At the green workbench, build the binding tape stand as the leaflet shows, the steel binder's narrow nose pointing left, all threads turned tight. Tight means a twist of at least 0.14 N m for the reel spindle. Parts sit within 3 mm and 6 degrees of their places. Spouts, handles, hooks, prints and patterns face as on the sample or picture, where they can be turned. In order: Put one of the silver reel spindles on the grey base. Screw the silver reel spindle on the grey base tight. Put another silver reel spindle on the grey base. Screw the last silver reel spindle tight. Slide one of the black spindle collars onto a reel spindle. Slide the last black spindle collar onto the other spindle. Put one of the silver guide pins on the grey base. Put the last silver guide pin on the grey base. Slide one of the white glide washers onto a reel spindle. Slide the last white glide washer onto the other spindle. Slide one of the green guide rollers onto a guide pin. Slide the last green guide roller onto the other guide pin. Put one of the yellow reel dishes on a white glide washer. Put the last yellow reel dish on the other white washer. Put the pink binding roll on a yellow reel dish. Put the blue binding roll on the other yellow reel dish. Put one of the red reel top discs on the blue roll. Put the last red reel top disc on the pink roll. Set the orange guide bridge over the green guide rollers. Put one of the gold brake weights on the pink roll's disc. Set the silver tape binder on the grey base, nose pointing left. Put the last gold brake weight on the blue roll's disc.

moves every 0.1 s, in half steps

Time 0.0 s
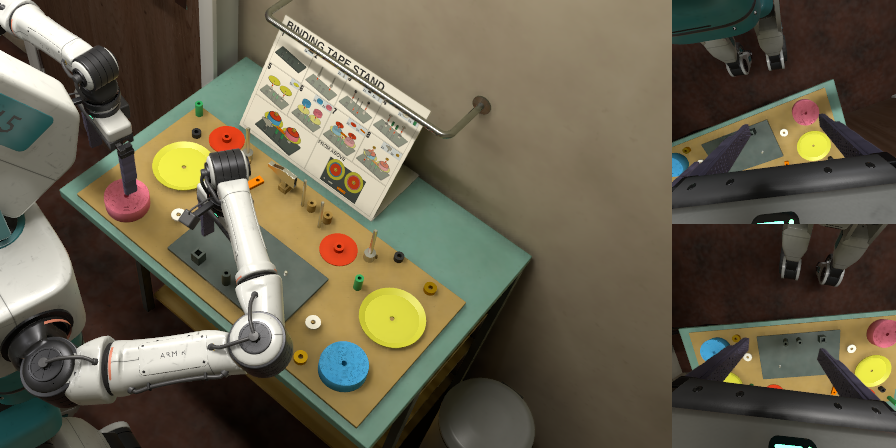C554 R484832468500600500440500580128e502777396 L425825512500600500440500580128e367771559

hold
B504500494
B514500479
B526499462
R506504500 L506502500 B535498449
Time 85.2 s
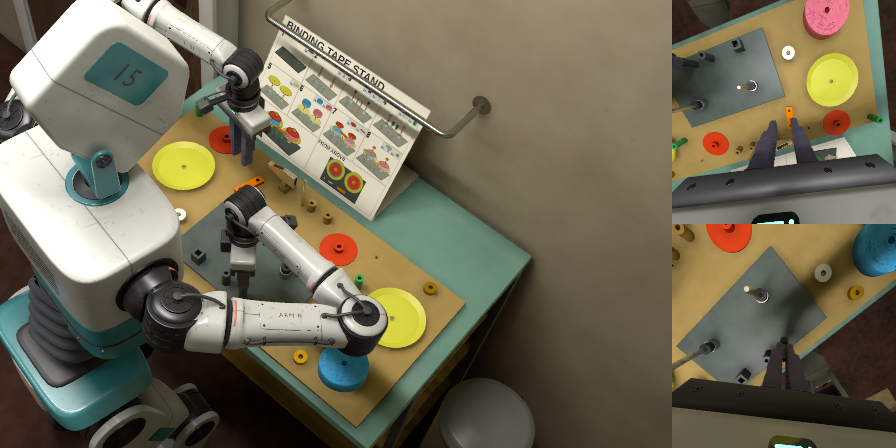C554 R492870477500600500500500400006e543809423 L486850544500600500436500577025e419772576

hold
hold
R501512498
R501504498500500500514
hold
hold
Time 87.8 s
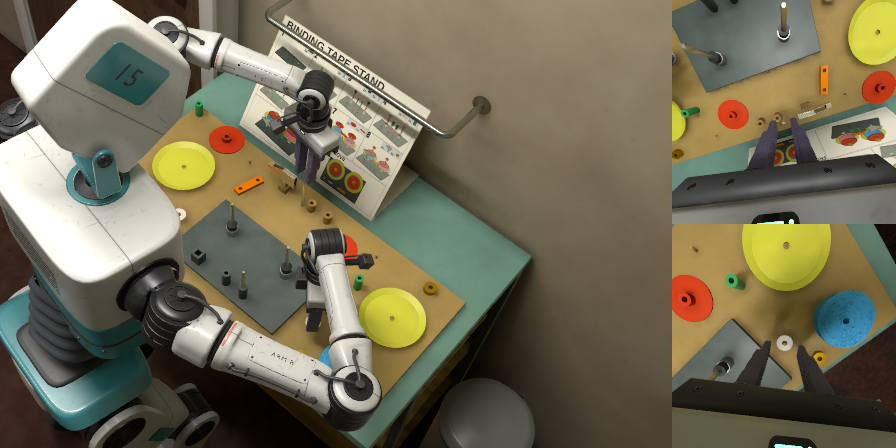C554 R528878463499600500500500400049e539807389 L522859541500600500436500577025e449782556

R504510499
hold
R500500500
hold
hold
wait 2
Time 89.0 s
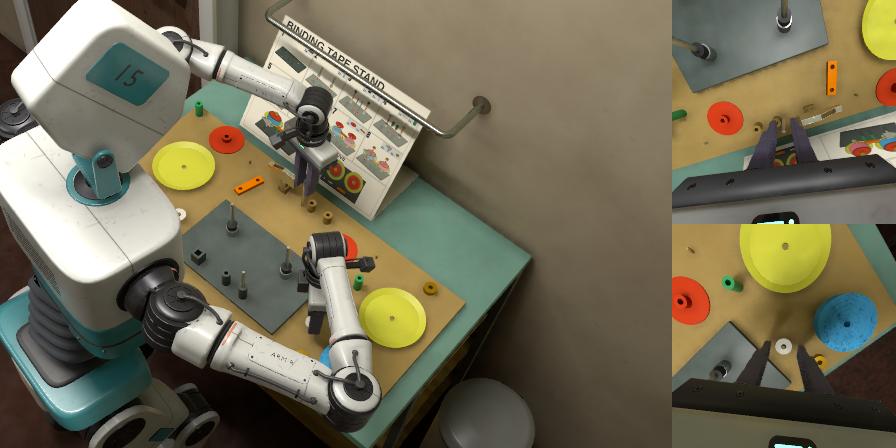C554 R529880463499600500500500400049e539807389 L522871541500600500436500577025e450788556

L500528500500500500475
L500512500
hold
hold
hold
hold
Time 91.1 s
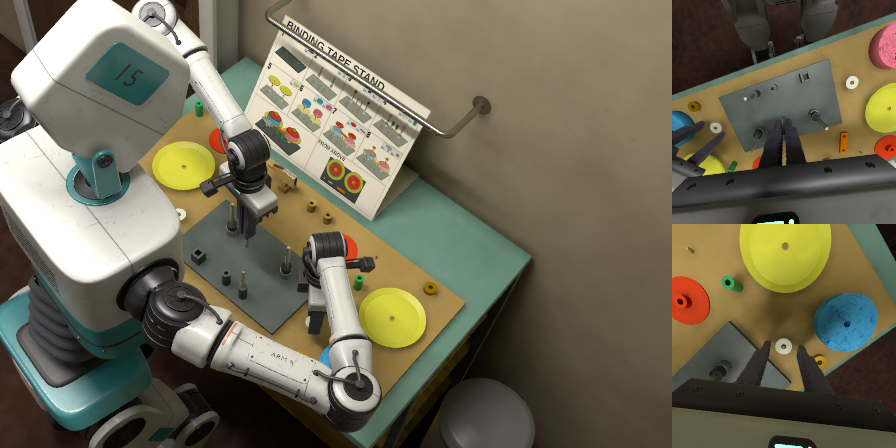C554 R529880463499600500500500400049e539807389 L490856497500600501436500577006e445769554

L449508427
L461510442
L475510464
L486510480
L494508492
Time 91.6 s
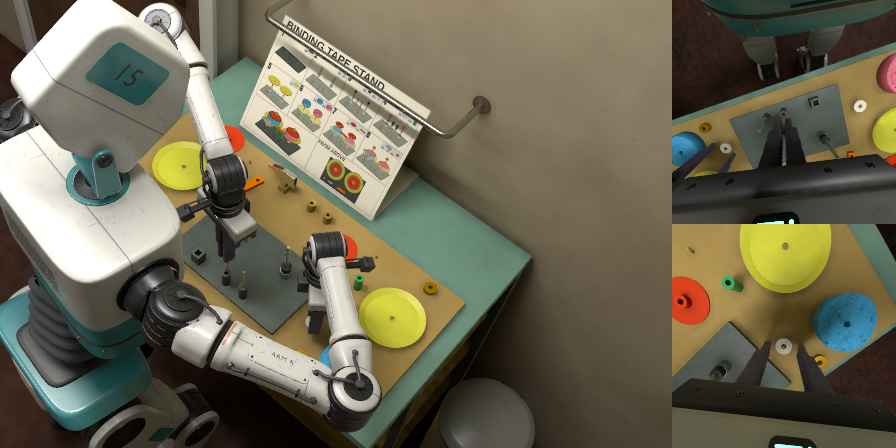C554 R529880463499600500500500400049e539807389 L482858485500600500436500577006e449767549

hold
hold
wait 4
L500506500
L500514500
L500518500
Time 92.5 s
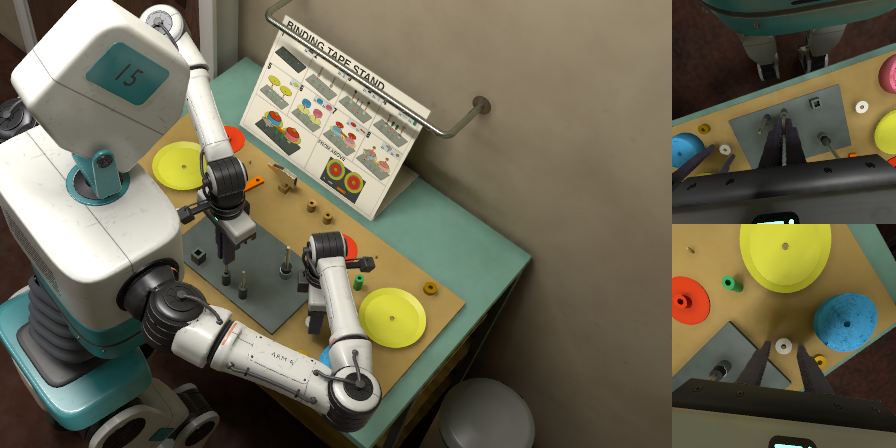C554 R529880463499600500500500400049e539807389 L482860485500600500436500577006e450769548

L500516500
L500510500
hold
hold
L500514500
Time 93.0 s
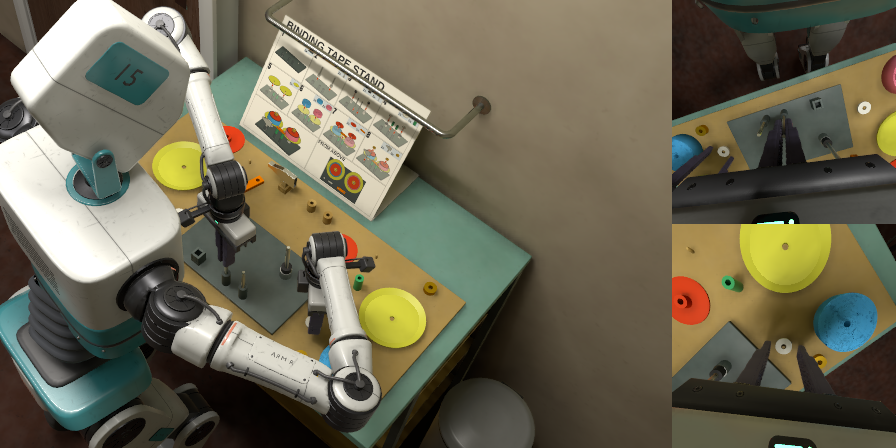C554 R529880463499600500500500400049e539807389 L482862485500600500436500577006e450769548

L500522500
L500530500e506506494
L500538500
L500542500
L500542500
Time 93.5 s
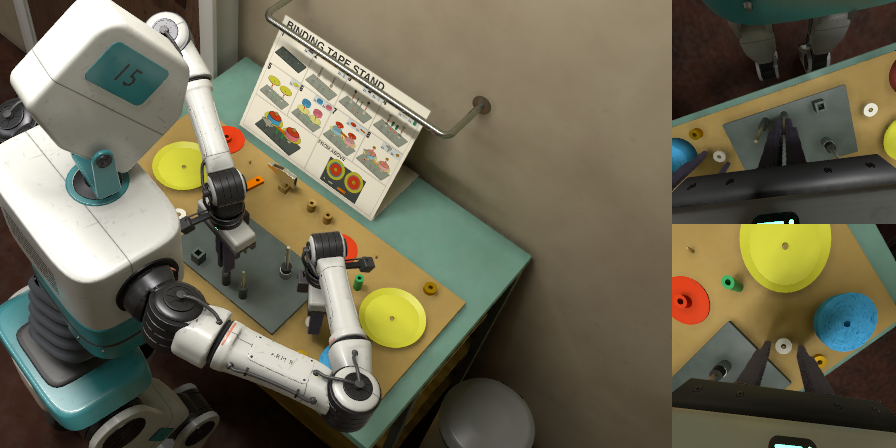C554 R529880463500600500500500400049e539807389 L482867485500600500436500577006e451771547

L500538500
L499532502
L500524500
L500520500
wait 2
R502514501 L500516500
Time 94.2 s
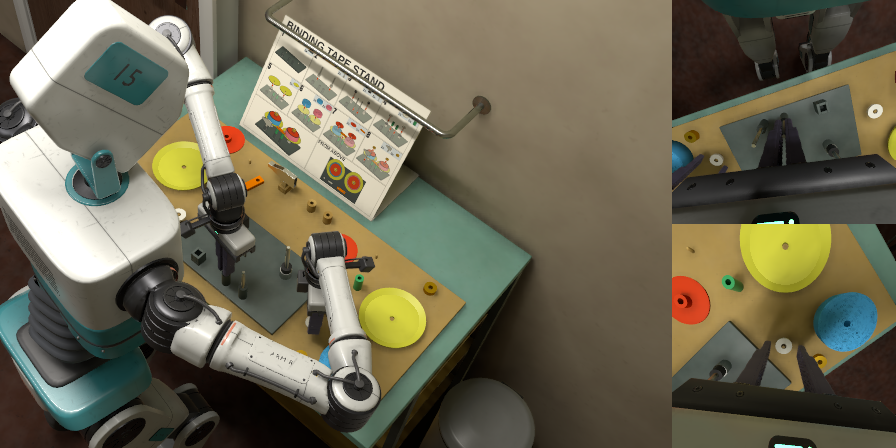C554 R529880463500600500500500400049e539807389 L482871485500600500436500577006e452773547

R501526503 L500510500
R499528502 L500506500
R500520500500500500480 L500504500500500500513
R500510500
L500502500
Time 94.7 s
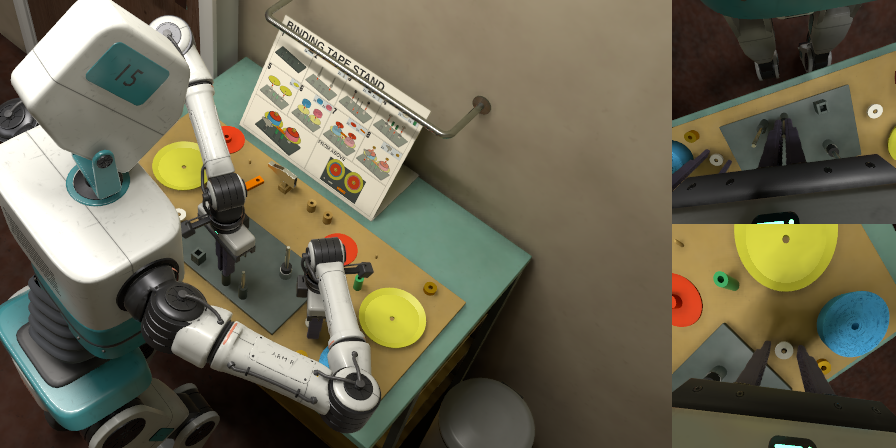C554 R529885464500600500500500400049e538809389 L482871485500600500436500577006e452773547

hold
L500502500
R501500498500500500497
hold
hold
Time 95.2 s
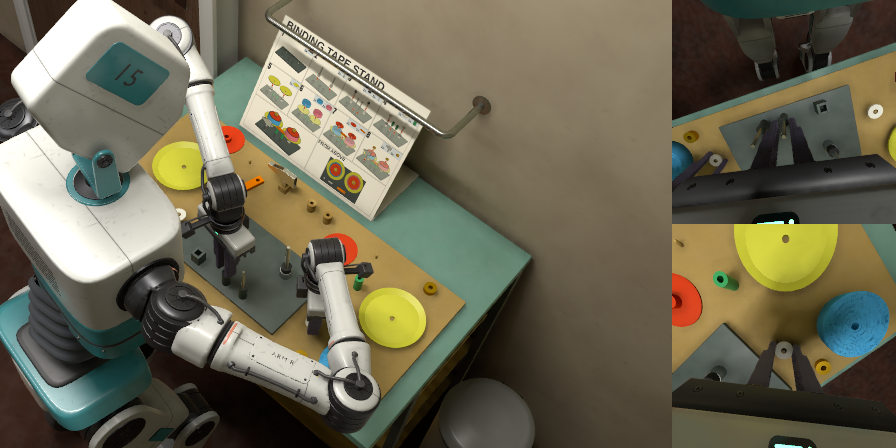C554 R529885463500600500500500400030e538809389 L482871485500600500436500577019e452773547

R500500500500500500496 L500498500
R500492500500500500509 L500486500
R500480500 L500468500
R500462500 L500446500
R499446502 L499432504
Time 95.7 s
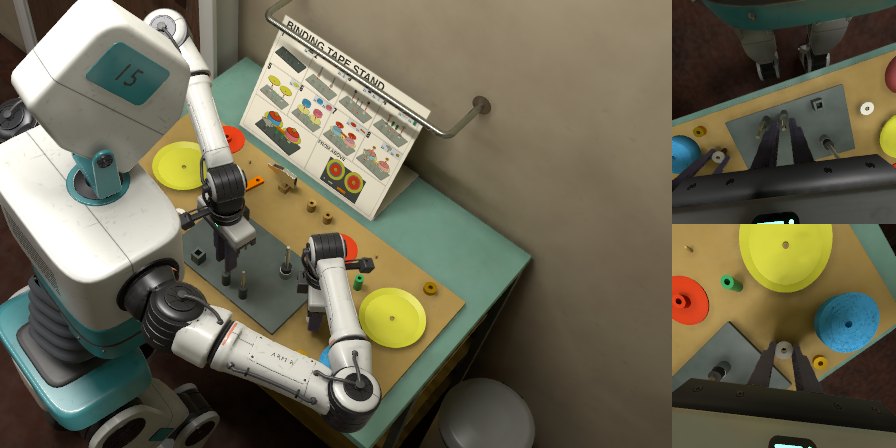C554 R529879463500600501500501400030e538808389 L482862485500600500436500577019e451770548

R495428509 L484444522
R490418518498500499500 L468468544500500500529
R482420534 L450498570e444490559
R474428550 L440524587e431500571
R465442564 L433542595e423514575
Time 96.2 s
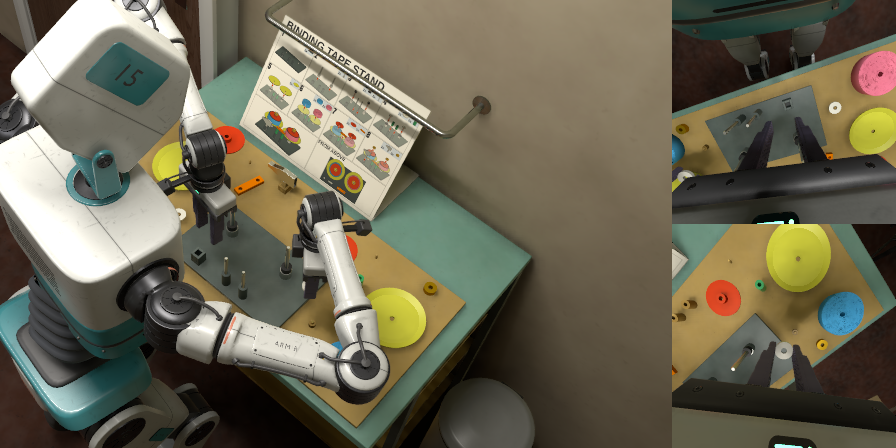C554 R524858472500600500500500400030e542802398 L471860502501600500436500577048e437766561

R460456571 L431550595e417524573
R460474571 L435556590e419530563
R464488566 L439560583e422532553
R471498553 L450558570
R477506541 L463550553
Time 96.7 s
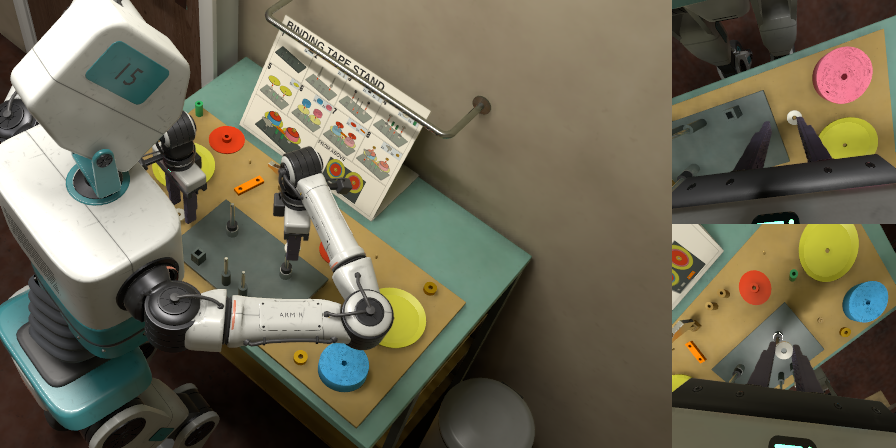C554 R515854489500600499500499400030e544800421 L455875524500600499436501577048e415774578

R487512525 L476538532
R494512511 L488526515
R499506504 L496514505
R500502500
hold
hold
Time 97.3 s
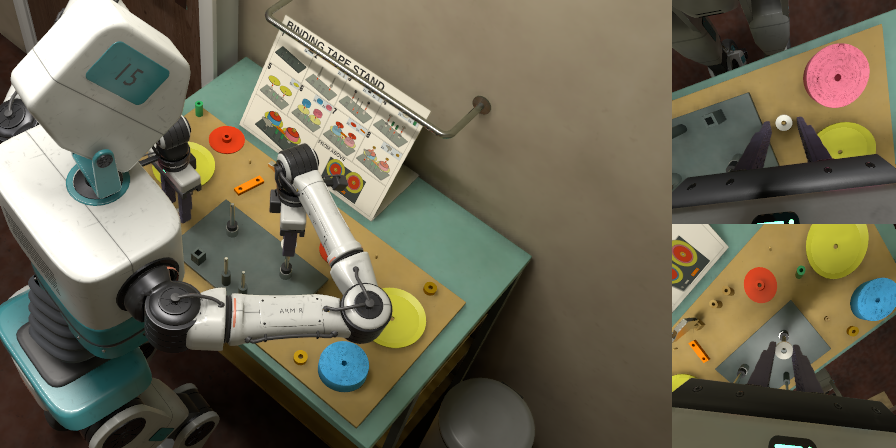C554 R514855492500600500500500400030e544801424 L452880527500600500436500577048e412778580

hold
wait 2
R500510500 L502502501
R500522500 L502506501
R500536500 L500512500
R499548502 L500516500
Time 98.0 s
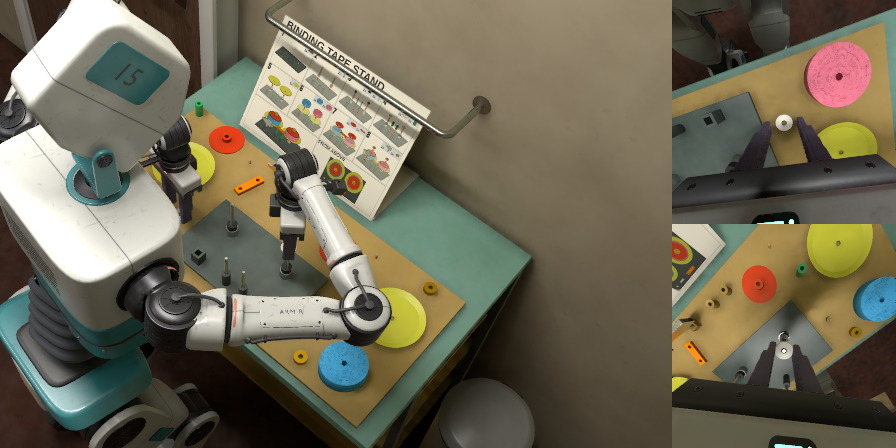C554 R514860492500600500500500400030e543803424 L453881527500600500436500577048e412779580

R500562500e498524493 L500516500
R500568500e498524493 L500516500
R500556500 L500512500
R500540500 L500508500
R500520500 L500506500
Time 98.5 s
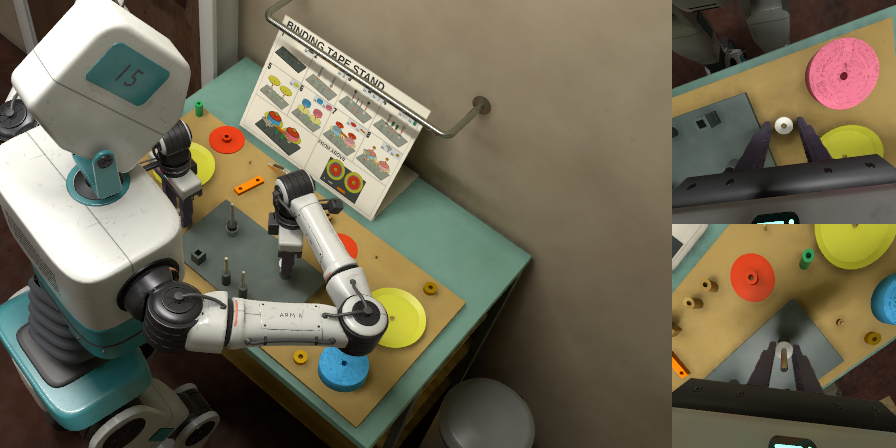C554 R514875492500600500500500400030e543809423 L453885527500600500436500577048e413781580

R500508500500500500515 L500504500500500500481
hold
hold
hold
L500498500500500500497
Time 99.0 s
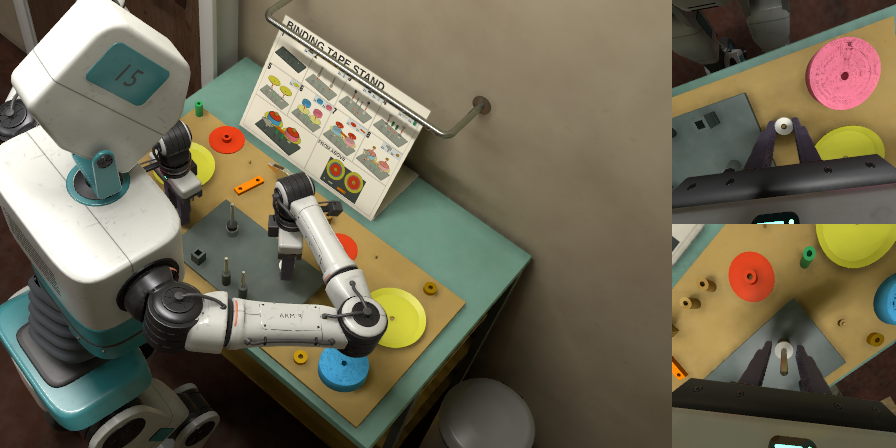C554 R514876492500600500500500400045e543810423 L453885527500600500436500577031e414781580

R500488500 L500486500
R504474499 L502466501e493474495
R524466498 L504434499e483454494
R548468496502500501490 L510410495e477446492
R580478494 L534400488e495446483
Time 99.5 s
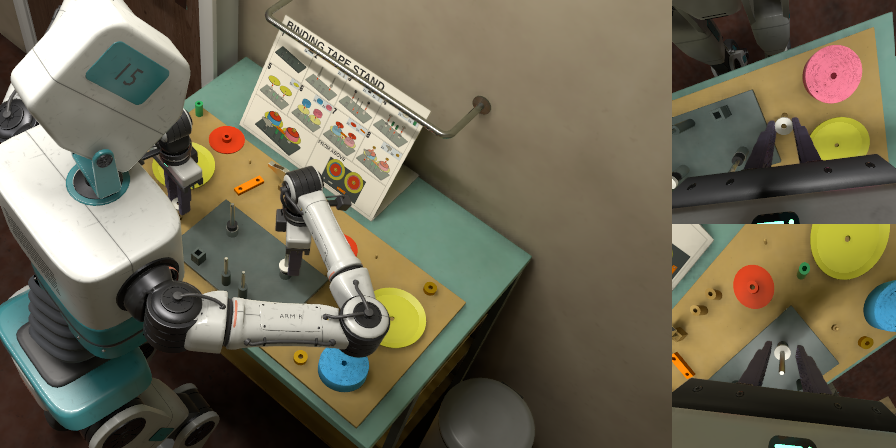C554 R517870492500600500500500400045e543806420 L453875527500600500436500577031e410773579

R603490491 L560402481e524450474
R613502491 L585422475e555462464
R610510490 L600446469e576478459
R592516492 L593474469e578494459
R572518495 L579494475e565504466
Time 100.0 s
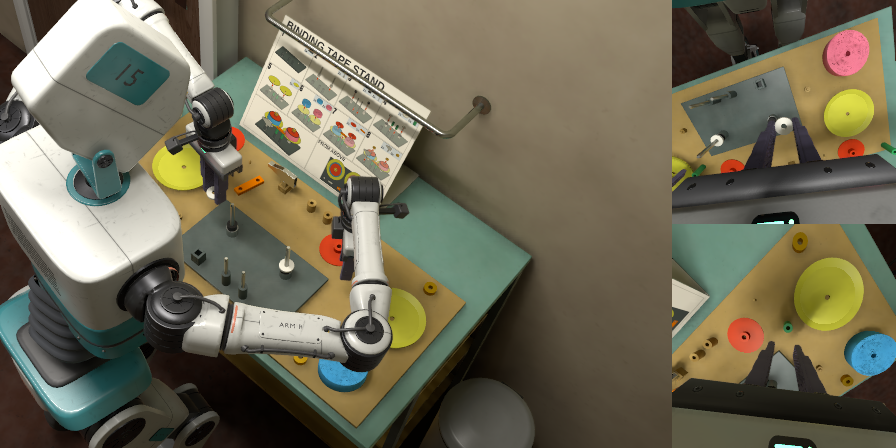C554 R547870489499600500500500400035e544805414 L476854520499600500436499577031e424764570

R546520497 L552508484
R524516498 L529512491
R509510499 L511510498
hold
hold
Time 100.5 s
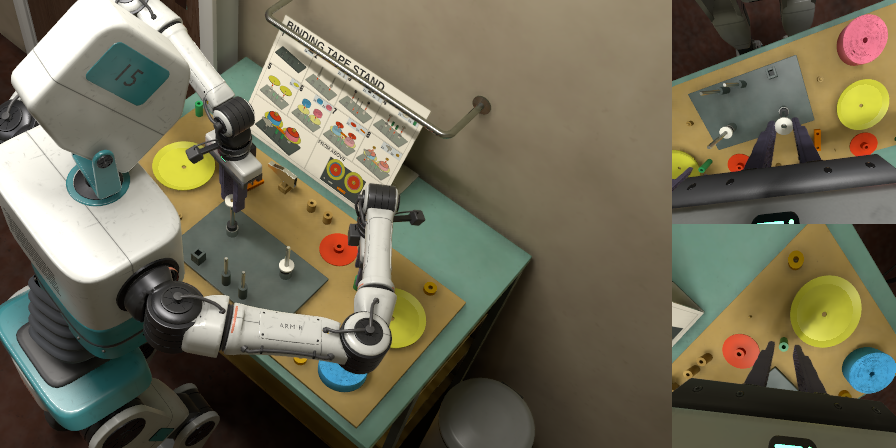C554 R554874488500600500500500400035e544806413 L483855518500600500436500577031e431766566

hold
hold
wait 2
R499504502 L500510500
R499508502 L500522500
R498518499 L500536500
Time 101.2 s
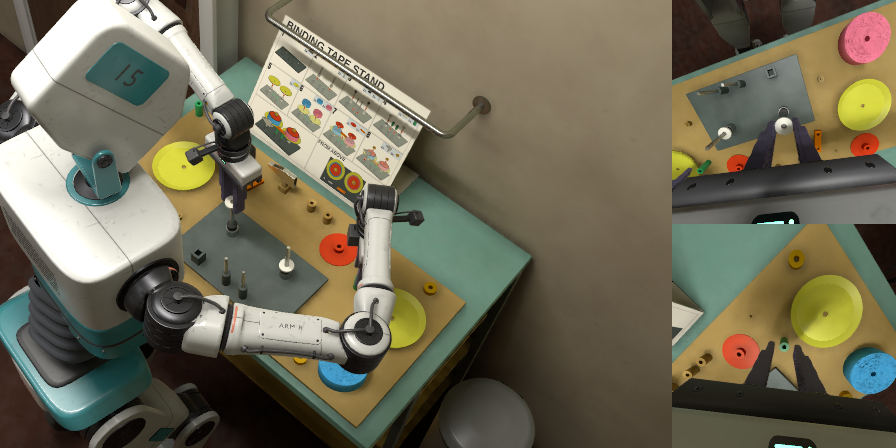C554 R553875488500600501500501400035e544806414 L483858518500600500436500577031e431767567

R498526499 L500548500
R500530500 L500562500
R502528501 L501568498
R500524500 L500556500e516524497
R500518500 L500538500e512514496
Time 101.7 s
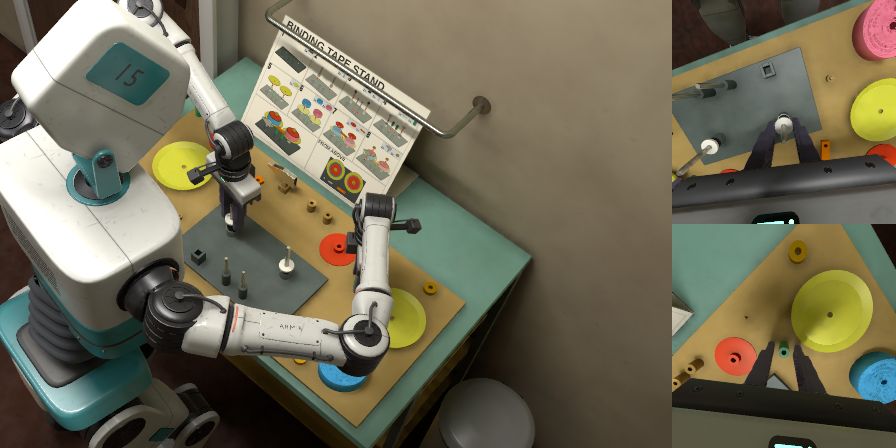C554 R553881488500600500500500400035e543809414 L483872517500600500436500577031e436775567

R500510500 L500520500
R500506500498500499480 L500510500500500500514
hold
hold
hold
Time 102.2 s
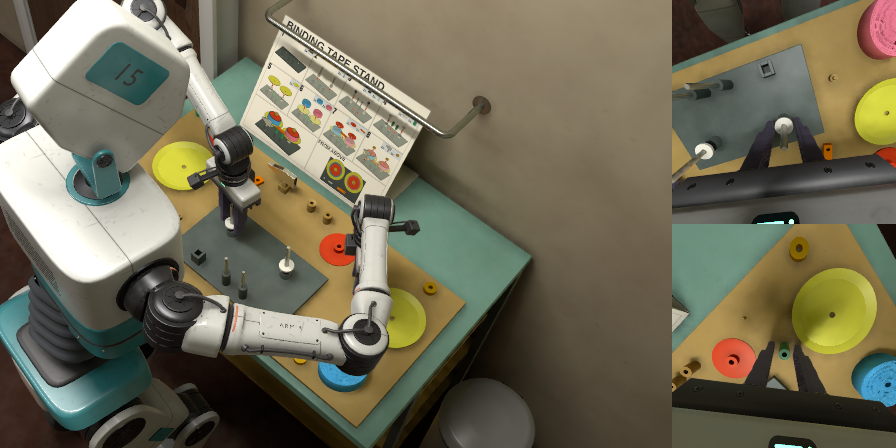C554 R553883488500600500500500400035e543810414 L483876518500600500436500577044e437776566

hold
hold
L500496500
R500494500500500500497 L500484500
R498486499500500500497 L500466500
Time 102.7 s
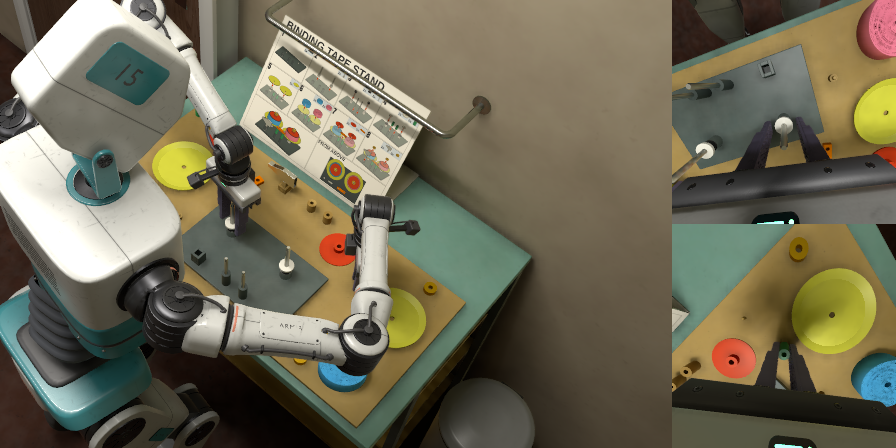C554 R553883488500600500500500400018e543810414 L483875518500600500436500577045e436775566

R488474498 L500438500
R474466495 L499414504
R458460492 L493408519500498500500
R444458491 L488418540500496500491e448462516
R434458488 L478444575500494500500e431476529
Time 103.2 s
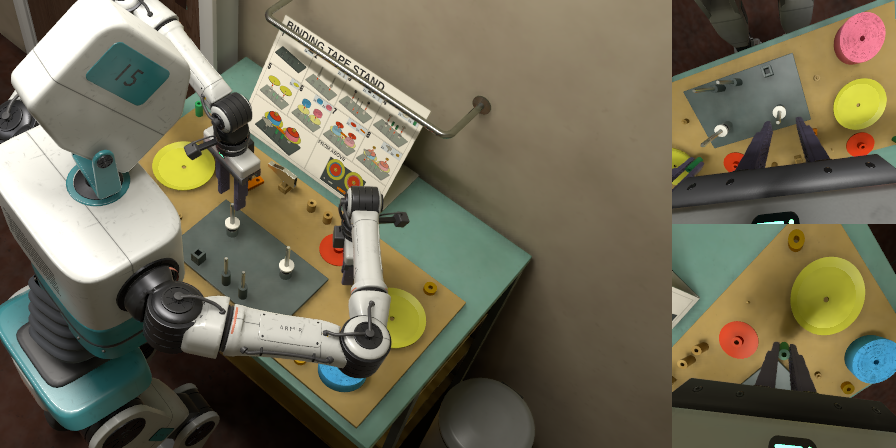C554 R544874487500600500500500400018e543807412 L482854522500600500435500576045e427766569

R429458486 L468470603500492500500e416498541
R424460486 L463492618499490502500e413514544
R424462488 L462506620499488502500e417520537
R426464487 L463514618502490501500e424524531
R424466486 L463520618502490501500e428526524
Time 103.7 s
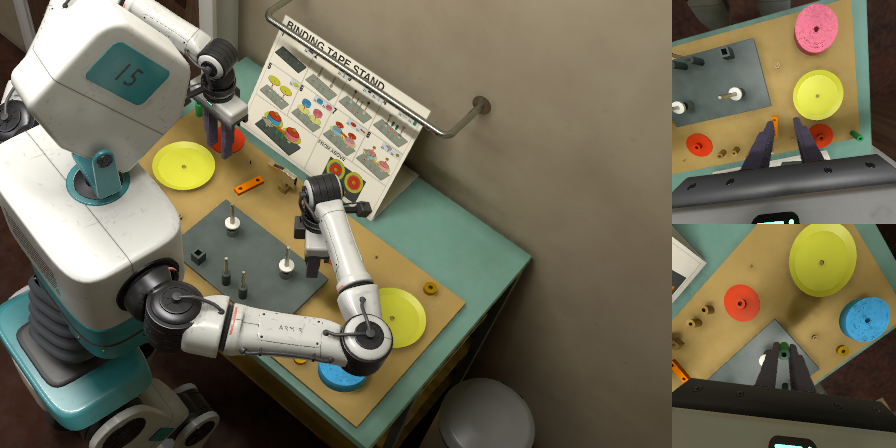C554 R524863483501600500500500400018e544803411 L473851553500600499428501570036e404769580

R422468486 L463526618502490501500e436528518
R422470486 L465530619502490501500e449530514
R424472486 L466534615502490501500e458528511
R426474487 L465538613502490501500
R432480489 L466542611502490501500
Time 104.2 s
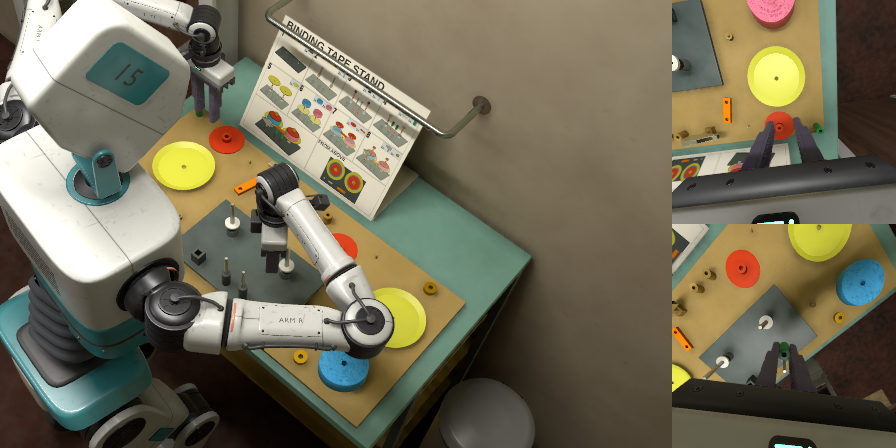C554 R503855479501600500500500400018e544800418 L463860585500600499422500562036e390777584

R442486490 L468548605502490501500
R454494492 L474548586
R464500494 L481544566503496499500
R477506494 L491534539503496499500
R490508499 L496524518
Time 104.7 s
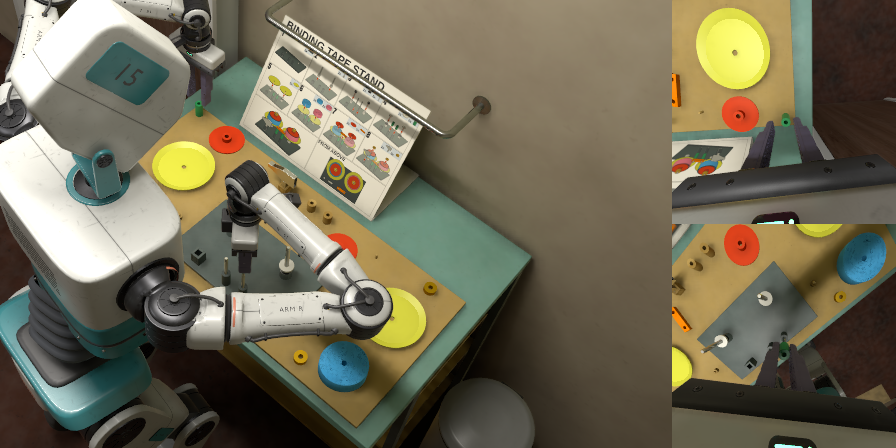C554 R492853478500600500500500400018e544799425 L457872606500600500418500558036e387785585

R496506499 L500514506
hold
hold
hold
hold
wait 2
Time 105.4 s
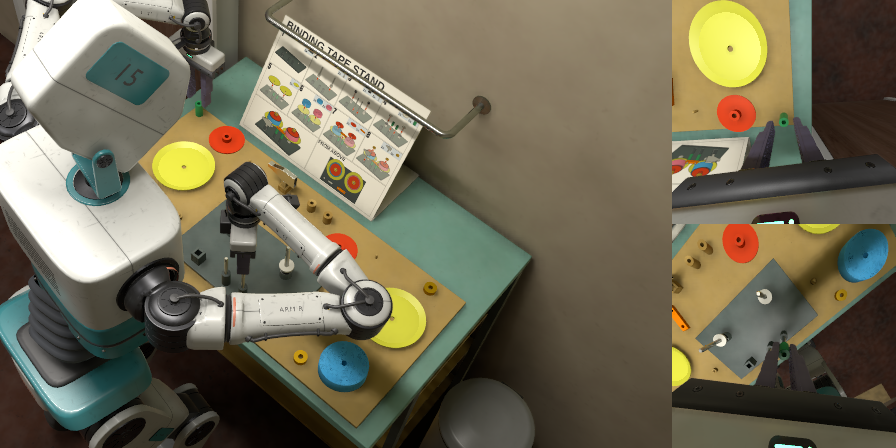C554 R491854477500600500500500400018e544799425 L457874606500600500418500558036e388785585

R500508500
R502516501
R502518501
R500516500
R500510500
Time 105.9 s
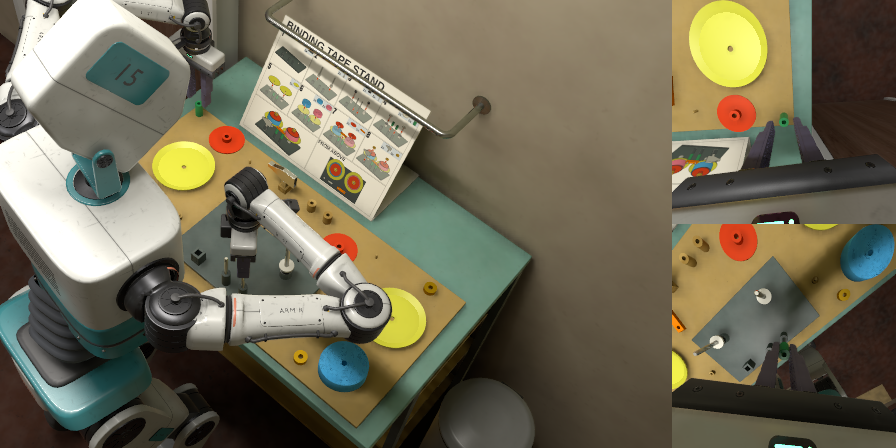C554 R491858478500600499500499400018e544801425 L457874606500600500418500558036e388785585

R500504500
hold
hold
R500510500 L500506500
R500524500 L500514500
R500542500 L500526500e508504501
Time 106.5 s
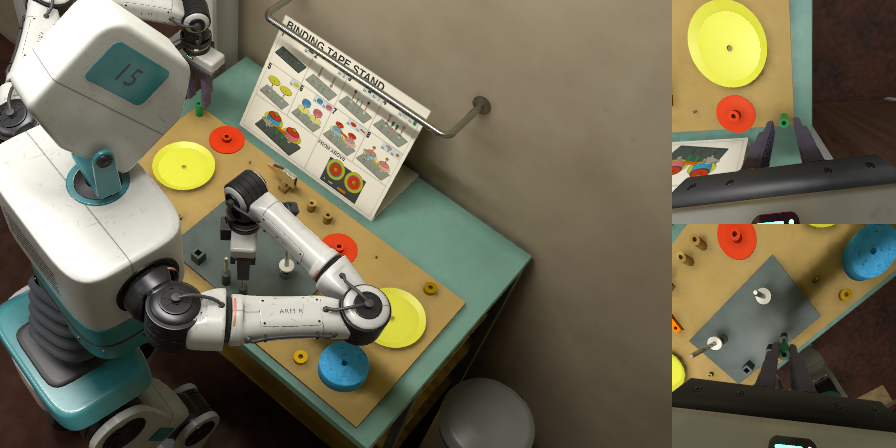C554 R491860478500600500500500400018e543803425 L457875606500600500418500558036e388786585

R500552500 L500534500e510508501
R500546500 L500534500e512510502
R500530500 L500528500
R500516500 L500518500
R500508500503500499514 L500510500500500500480
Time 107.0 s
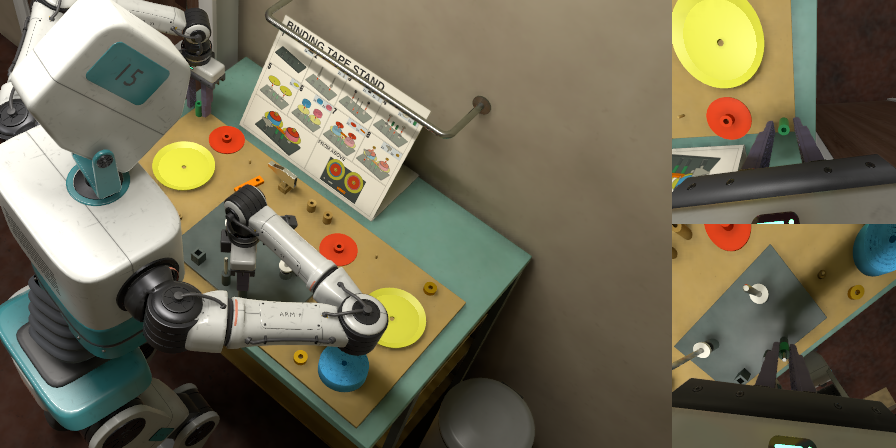C554 R491871477500600499500499400018e543809423 L457883606500600500418500558036e390788585

hold
R500500500500500500500
L500500500
hold
L500500500500500500495
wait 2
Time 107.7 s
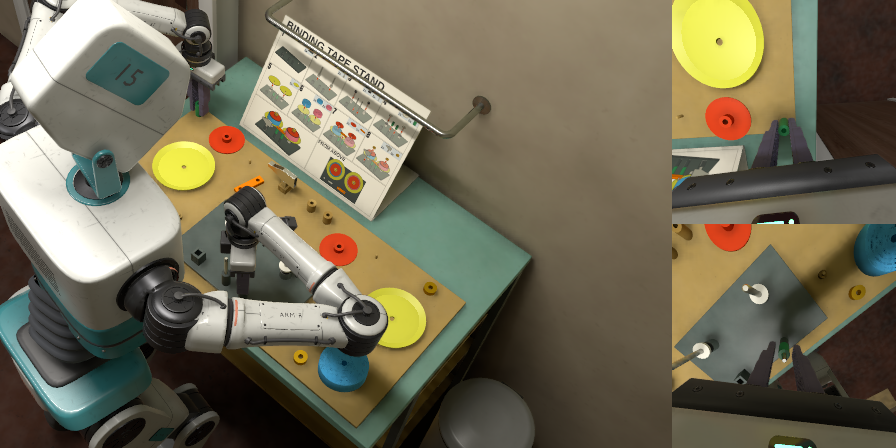C554 R491871478500600500500500400032e543809423 L457883606500600500418500558018e390788585

L501498498
R500496500 L501486496
R500492500 L502472488
R498484499 L508460460
R500476500 L514454431
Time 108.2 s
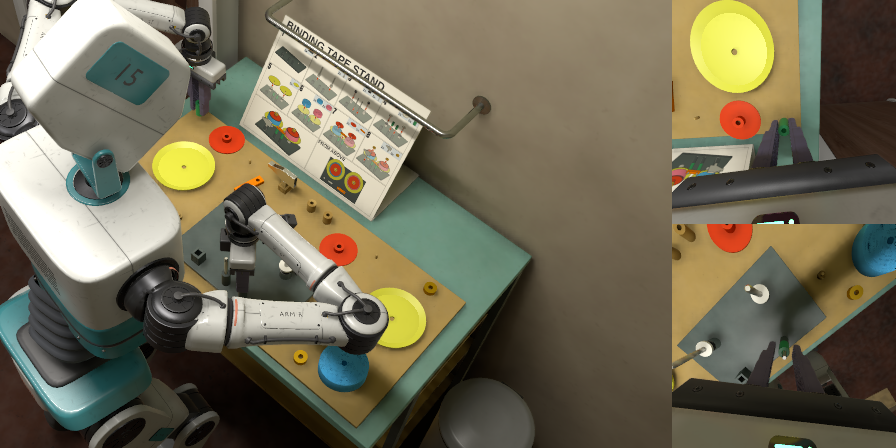C554 R491868478500600500500500400032e543808423 L458877600500600501418500558018e389786585

R500466500e502476505 L520452407499502502500
R502460501500502500500e502472505 L524456394
R509460499500504500500e504474495 L524460388498502499500
R518460496500508500500 L526462384498502499500
R530462493500514500500 L526466384497502501500e541468491
